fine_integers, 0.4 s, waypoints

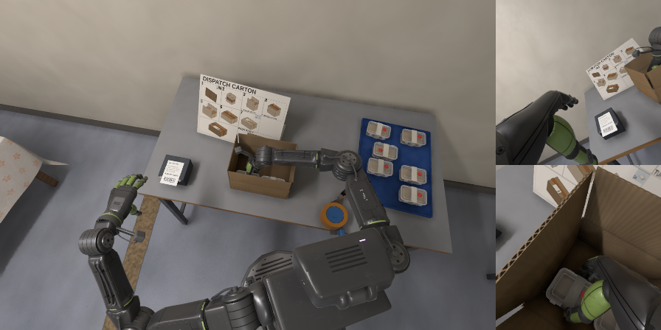R 538 52 864, -29 46 -84, 80 -37 -47, 68, tips 15 5 125, 20 88 125, 4 88 125, -13 88 122, -27 87 110. L 467 443 1122, 37 -18 -91, -83 38 -42, 96, tips 15 13 123, 21 -105 124, 4 -106 125, -13 -107 122, -28 -104 102. Base. Camera 74 190 1977, 41 -13 -90, -31 -95 0
53811,5219,86353,-22158,-13065,196,6798,1520,532,12458,2047,8842,12548,401,8818,12546,-1269,8829,12163,-2658,8651,10991,46717,44320,112234,-15421,24185,-5302,9600,1500,1253,12257,2143,-10539,12435,437,-10641,12511,-1269,-10690,12166,-2810,-10428,10188,0,0,0

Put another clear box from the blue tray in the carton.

53687,5269,86404,-22115,-13060,247,6058,1519,599,12459,2147,8732,12548,396,8796,12543,-1272,8806,12163,-2753,8976,10855,46703,44296,112248,-15516,24125,-5263,9600,1503,1219,12302,2136,-10539,12448,443,-10609,12509,-1263,-10651,12164,-2801,-10383,10234,-8,-76,7
